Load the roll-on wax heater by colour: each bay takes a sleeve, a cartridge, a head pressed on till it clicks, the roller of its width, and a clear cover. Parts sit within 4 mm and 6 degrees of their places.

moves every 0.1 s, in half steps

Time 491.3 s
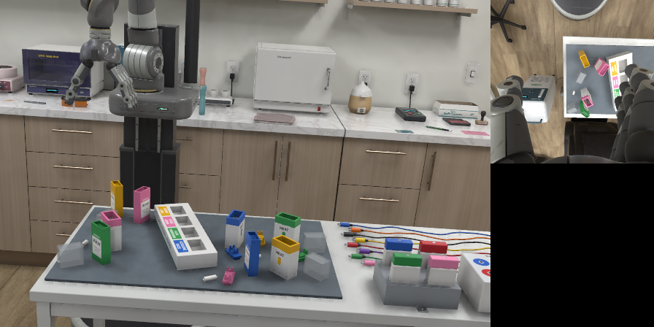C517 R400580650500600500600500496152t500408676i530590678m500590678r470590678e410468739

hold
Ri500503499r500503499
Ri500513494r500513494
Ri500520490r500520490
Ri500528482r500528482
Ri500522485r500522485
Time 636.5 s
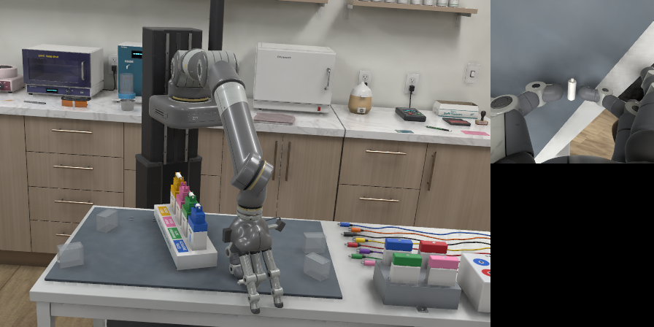C517 R510666550500600500547500412021t500475656i530609669m500519658r470607670e484551634

Rt500503500i500492505m500497500r500495503
Rt500503500i500492505m500497500r500499500
Rt500503500i500492505m500497500r500498501
Rt500503500i500492504m500497500r500498501
Rt500503500i500493504r500496502
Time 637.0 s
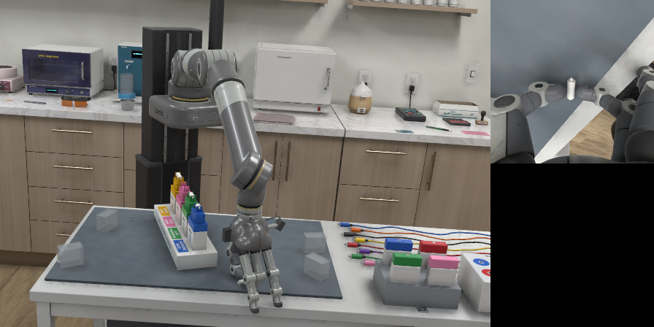C517 R510666550501600499547499412013t500479657i530604672m500515658r470603673e484550634

Rt500503499i500494503m500497500
Rt500503499i500493503r500497501
Rt500503499i500494503m500497500r500497501
Rt500503500i500493503r500497501
R500498504i500495503r500499500
R500486504t500499501i500504498m500503501r500510495
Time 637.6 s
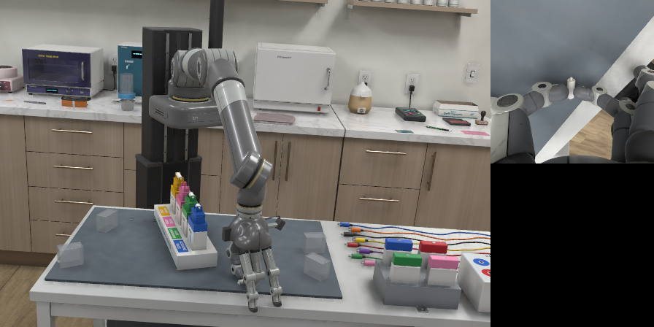C517 R510665550501600499547499412005t500483657i530600674m500512658r470597675e484549634

R500478502504500502500t500495501i500512493m500508502r500517490
R500476500t500493501i500521486m500510502r500521487
R500482500i500519487r500516489
Ri500513490r500513490
Rm500502500
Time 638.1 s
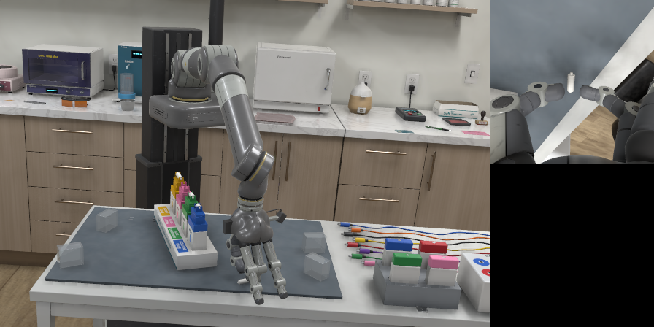C517 R510661550500600500547500412022t500477657i530623658m500521660r470622659e484547634

Ri500502498
hold
R500504500
R500516502i500502498
R500526502
R500524502i500503497
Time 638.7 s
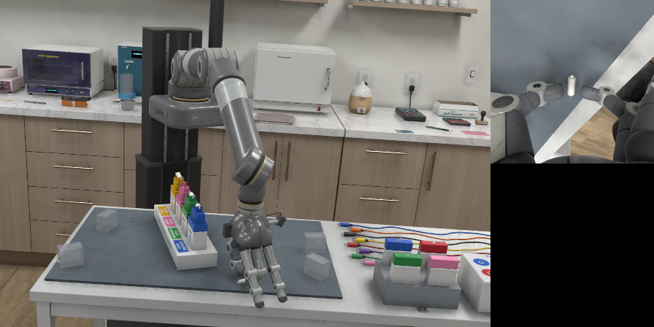C517 R510664550500600500547500412023t500476658i530622659m500522660r470624658e484549634

R500516500
R500506500
hold
hold
Rt500502500i500503498m500498500
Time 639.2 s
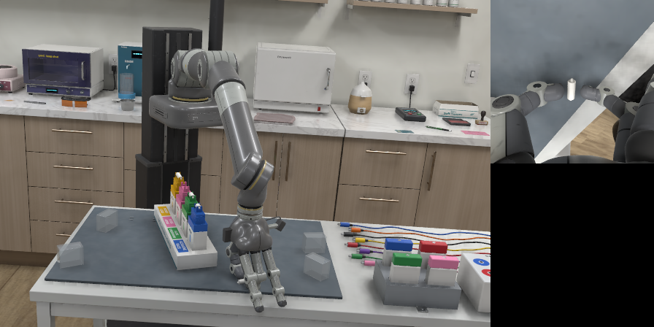C517 R510666550500600500547500412023t500476658i530622659m500522660r470624658e484551634

Rt500505500m500495500
hold
Rm500495500
Rt500503500m500495500
Rt500503500
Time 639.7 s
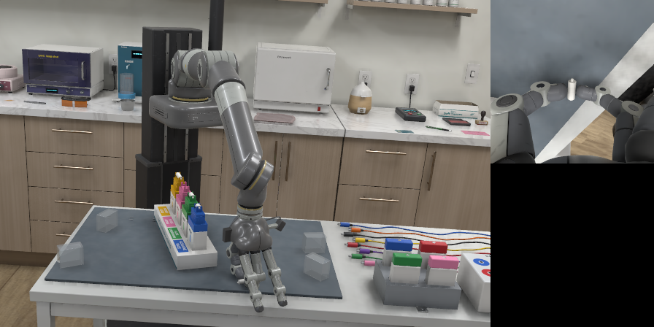C517 R510666550500600500547500412012t500481658i530624657m500516660r470624658e484551634

Rt500503500m500495500
Rt500504500m500495500
Rt500504500
Rt500500499m500499499r500501499
Rt500501498i500496504m500496497r500499501
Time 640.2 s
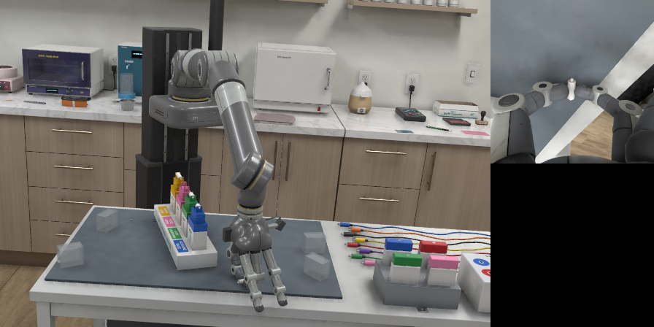C517 R510666550500600500547500412007t500483658i530625657m500513660r470623658e484551634

Rt500502498i500493506m500495497r500493506
Ri500493506r500490508
R500492500t500503499i500492506m500495498r500490508
R500478500i500492506r500493505
R500456500i500492506
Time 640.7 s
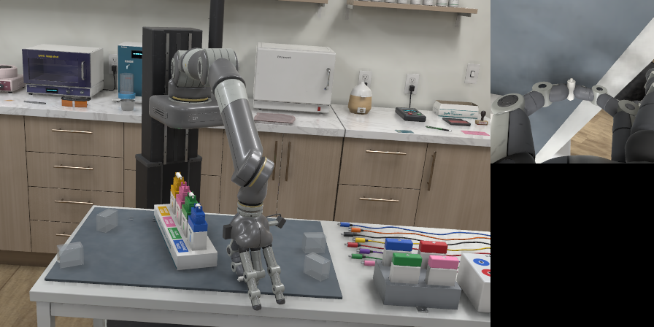C517 R510663550500600500547500412006t500483657i530614666m500512659r470612667e484549634

R500434500i500492505
R493416507500506500500i500494504r500497501
R486406519502516500500
R473410538502530498500i500496502r500496502
R461424553502542498500i500498501r500495503
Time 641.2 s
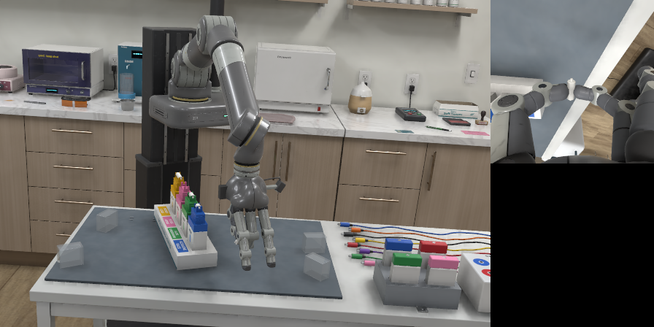C517 R506640556501600500531500405006t500483657i530605671m500512659r470608669e482528639

R454440564502550498500
R452454568502554498500i500499500
R450464570502554498500
R450466570502554498500
R452466568502554498500
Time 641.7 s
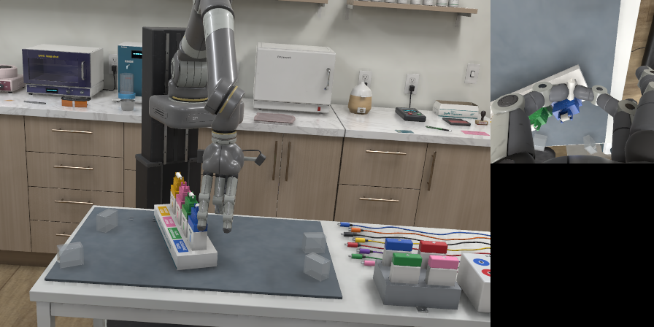C517 R492628575503600499480500402006t500483657i530603672m500512659r470604672e477503654

R452466568502554498500
R452466570502554498500
R450466570500554498500
R450466568500554498500
R452466568500552500500
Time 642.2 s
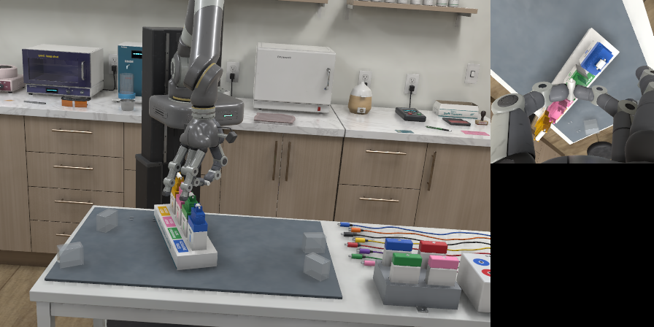C517 R479618595505600496433500426006t500483657i530604672m500512659r470604672e474486671

R452470568500552500500
R452476570500554500500
R452500566500552500500
R457528561500548500500
R472548542500532500500
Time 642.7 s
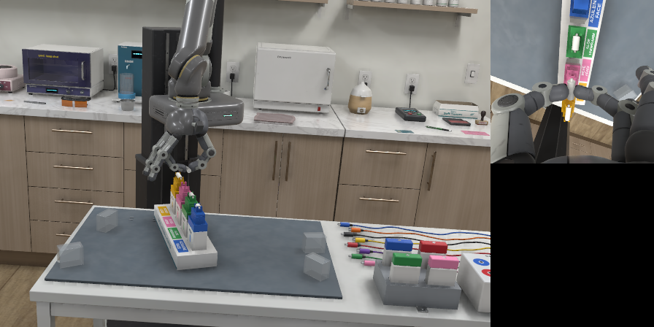C517 R467619613503600492406500466006t500483657i530604672m500512659r470604672e471477685

R488554519500514500500
R496538504
hold
hold
R500498502
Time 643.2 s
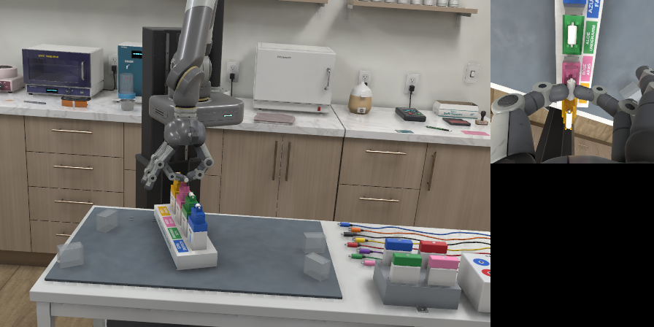C517 R466625614503600492405500469006t500483657i530604672m500512659r470604672e472479681

hold
R500506500
R500510502502502500500
R500512502
R500508502
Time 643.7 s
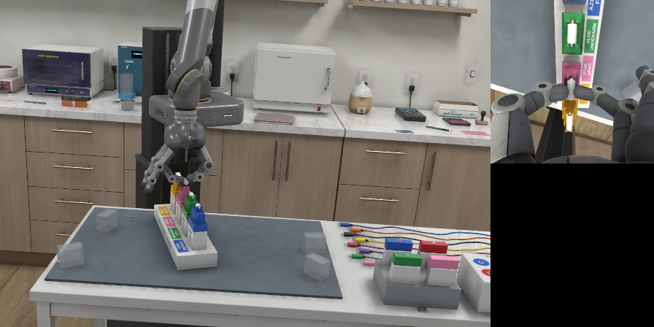C517 R466627614502600493405500470006t500483657i530604672m500512659r470604672e472480680

R500506504
R498504504
R498504502502500502500
R500504500508500503500
R502506498510500503500
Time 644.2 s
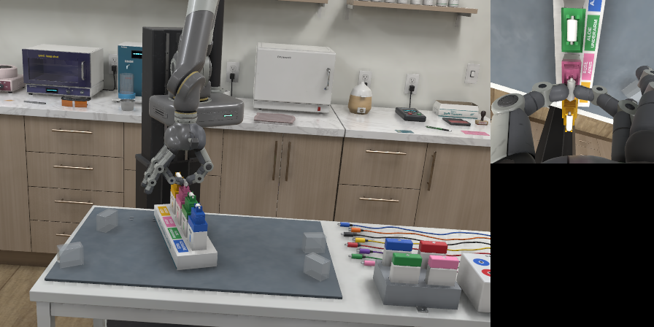C517 R466628615501600497405500470006t500483657i530604672m500512659r470604672e473481678

R500510498510500503500
R500510498506500503500
R500510500t500503499i500498501m500495498r500498501
Ri500495503r500495503
R500508500i500494503r500493503
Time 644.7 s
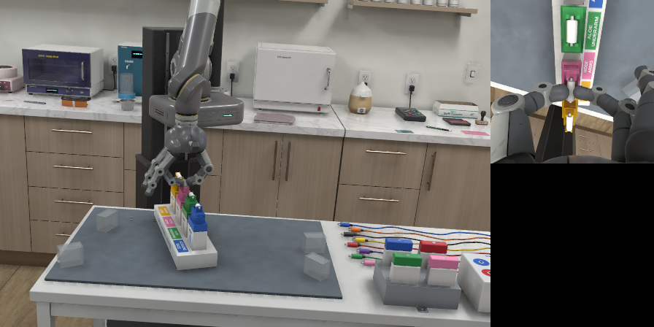C517 R466629615500600500405500470005t500483657i530601673m500511659r470601673e475483676

R500508500502500500500i500494503r500494503
hold
Ri500497502r500497501
hold
R500494502
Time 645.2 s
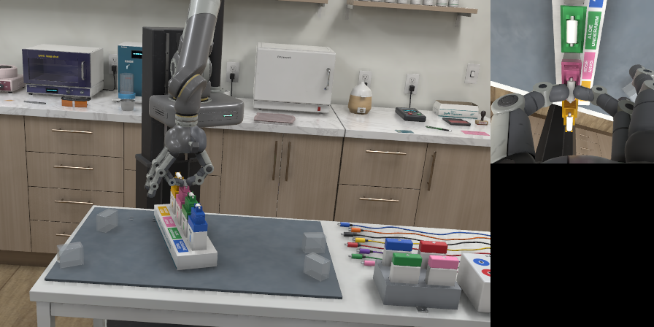C517 R466629615500600501405500470005t500483657i530596676m500511659r470595676e475483676

R500476502
R500476500i500499500
hold
hold
hold
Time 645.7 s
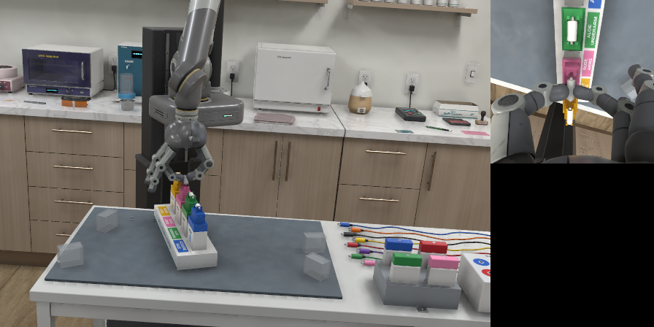C517 R466626615500600501405500470005t500483657i530594676m500511659r470594676e475482678

R500502500488500497500
R500502500479500492500
R500502500475500490500
R500502498475500490500
R500502498475502492500
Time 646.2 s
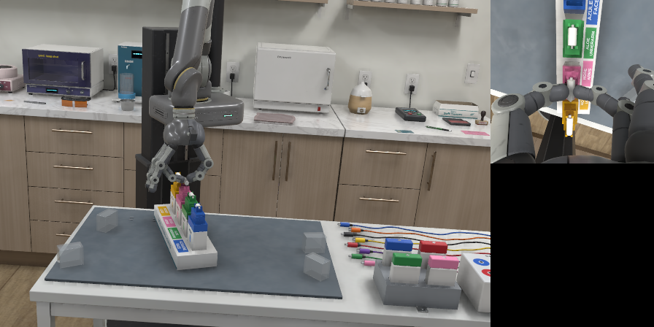C517 R466626614507598481405501470005t500483657i530594676m500511659r470594676e468478683

R500502500475502492500
R498502504484500495500
R496504504
R500506502
R500506502
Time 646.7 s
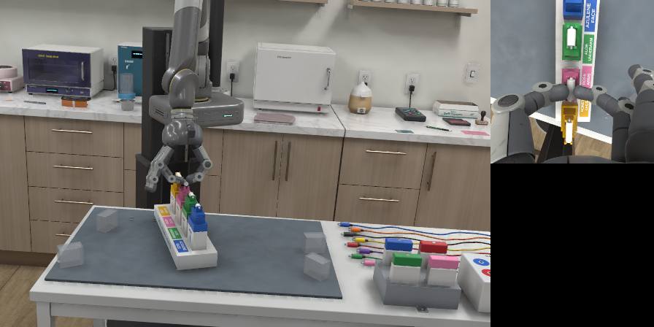C517 R466627614509596472405501470005t500483657i530594676m500511659r470594676e461477685

R500504502504500500500
R500504500508500503500
R502506498510500505500
R502508498510500505500
R500508500
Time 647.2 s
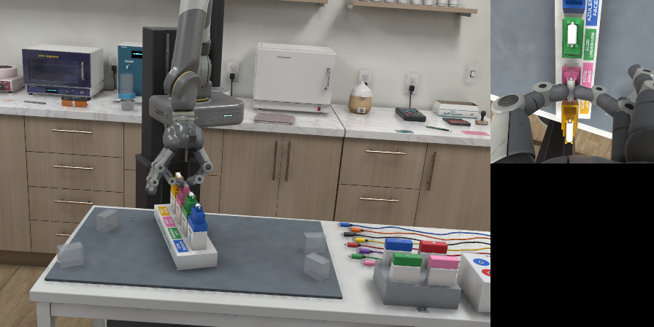C517 R466629614507598479405500470005t500483657i530594676m500511659r470594676e466478682

R498506498502500500500
R498504500
hold
hold
Rt500502499m500497499
R500498500t500500499m500499500
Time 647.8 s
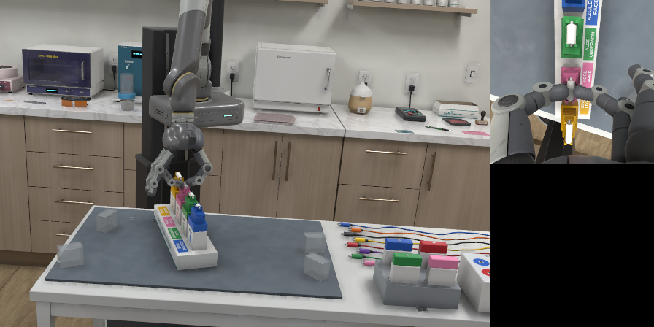C517 R466630614507598479405500470005t500483657i530594676m500511659r470594676e466479681

Rt500498500m500502500
R500494500t500497500m500503500
R500478500t500496500m500504499
R496460498500498500500t500492500i500509496m500509500r500509496
R483448487502486500500t500485500i500517491m500517500r500516491
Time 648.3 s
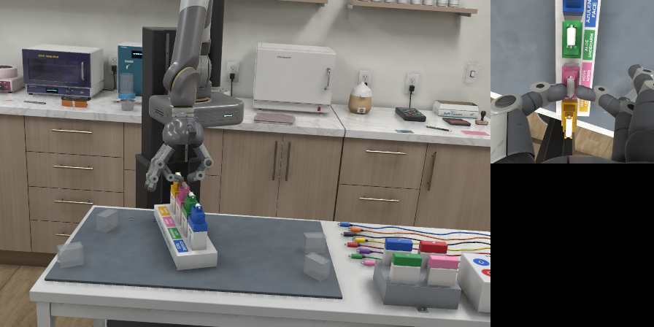C517 R466626614507598479405501470011t500480657i530595676m500514659r470595676e467477685

R466448471504474502500t500484502i500517491m500519501r500521488
R450472456504462504500i500516489r500519487
R440502449506454504500i500515489r500515490
R436522446506450504500i500512491r500509493
R434532444504450504500t500499499r500505496
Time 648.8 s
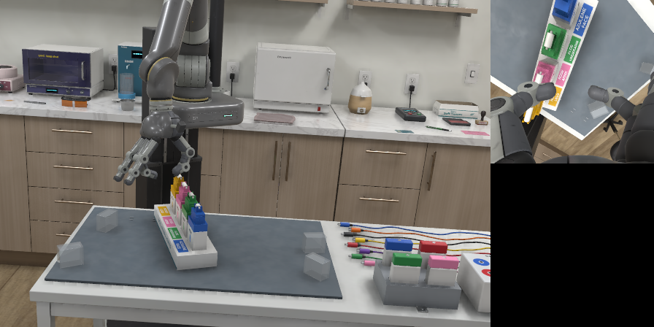C517 R452620603510599487423499437047t500464659i530622659m500534660r470622659e460480678

R436536446504450504500r500502498
R438536449502450504500i500502498
R438534449499450506500r500501499
R436534448499450506500
R436536446499450506500
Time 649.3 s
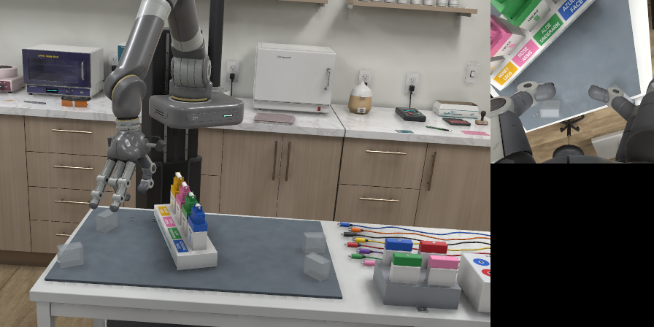C517 R434630589510599495462499407048t500464658i530623659m500534660r470624657e448493661

R436536446499452508500
R436536448499452508500
R438534449497450506500
R438536449496450506500
R438536449496450506500
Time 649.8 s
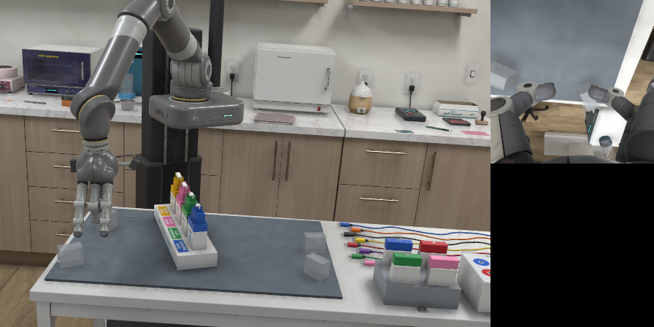C517 R418639575506600498505498400048t500464658i530623659m500534660r470624657e436510649

R438536449495450508500
R440536449495452508500
R451534462496464504500
R468530475496476502500
R485518487496488502500
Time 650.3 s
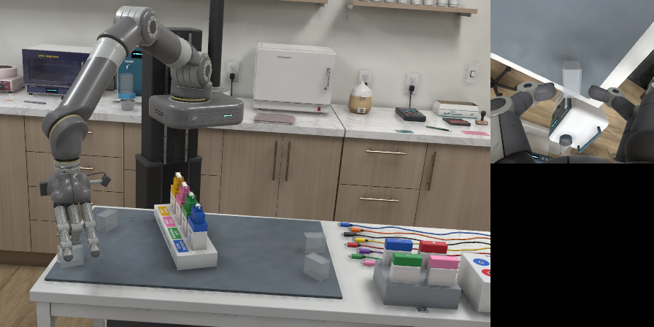C517 R401650563503600498547496412048t500464658i530623659m500534660r470624657e426526642

R498504496498496502500
hold
hold
R502524502
R502546502
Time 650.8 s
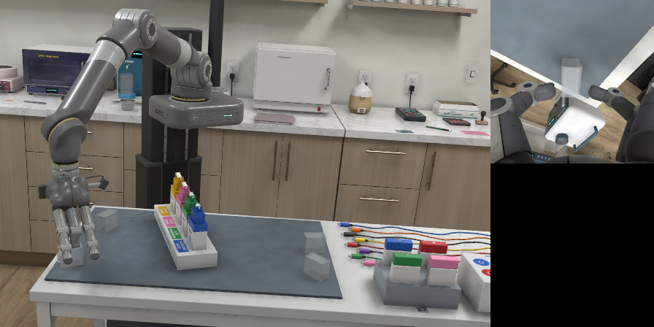C517 R401653562502600497549496413048t500464658i530623659m500534660r470624657e426528642

R502542500
R502522498
R502510502
hold
hold
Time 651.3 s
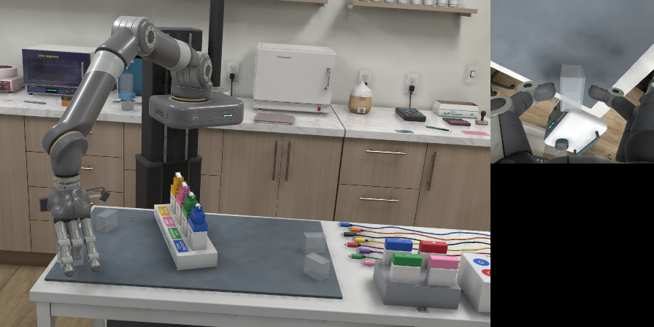C517 R401659562502600497549496413048t500464658i530623659m500534660r470624657e426532640

hold
Rt500504500i500502498m500495500
hold
Rm500495500
Rt500505500m500495500
Rt500506500m500495500
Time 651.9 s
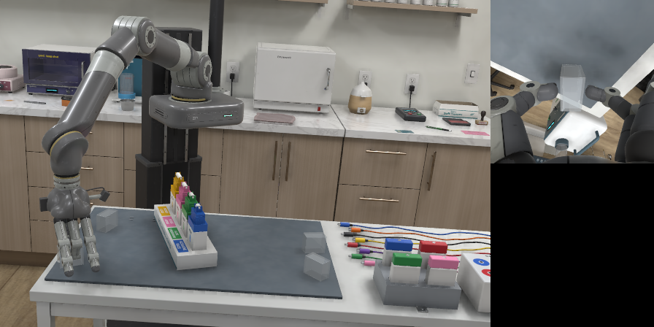C517 R401659562502600497549496413038t500467658i530622659m500529660r470624657e426532640

Rm500495500
Rt500504500m500495500
Rt500503500m500495500
Rt500499499m500499499
Rt500500498i500501499m500497498r500498502
Rt500502498i500497502m500494497r500493506
